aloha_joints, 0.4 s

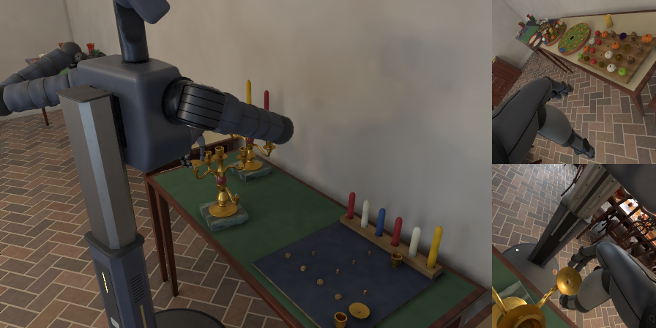R joints 63 7 -84 103 103 -96 -81, 257 43 265, -2 -3 -100, -100 0 2, 48, tips 14 11 125, 24 74 126, 7 74 125, -9 41 62, -21 40 56. L joints 103 141 -83 133 68 -81 42, 200 579 423, 0 0 -100, -62 -78 0, 96, tips 15 12 123, 21 -106 124, 4 -106 125, -13 -107 122, -28 -104 102. Torso joints 812. Camera -570 -929 889, 67 59 -45, 65 -76 -3
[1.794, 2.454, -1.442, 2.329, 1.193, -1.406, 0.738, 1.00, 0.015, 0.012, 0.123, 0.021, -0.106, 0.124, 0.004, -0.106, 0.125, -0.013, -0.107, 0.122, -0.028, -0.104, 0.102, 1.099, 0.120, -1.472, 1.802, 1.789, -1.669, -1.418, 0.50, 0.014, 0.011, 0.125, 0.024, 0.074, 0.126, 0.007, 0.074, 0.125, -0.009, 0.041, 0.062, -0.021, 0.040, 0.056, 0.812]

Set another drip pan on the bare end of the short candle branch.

[1.794, 2.454, -1.441, 2.330, 1.193, -1.406, 0.738, 1.00, 0.015, 0.012, 0.123, 0.021, -0.106, 0.124, 0.004, -0.106, 0.125, -0.013, -0.107, 0.122, -0.028, -0.104, 0.102, 1.092, 0.105, -1.494, 1.782, 1.773, -1.672, -1.412, 0.35, 0.015, 0.014, 0.125, 0.024, 0.073, 0.126, 0.007, 0.073, 0.125, -0.010, 0.041, 0.062, -0.021, 0.040, 0.056, 0.812]
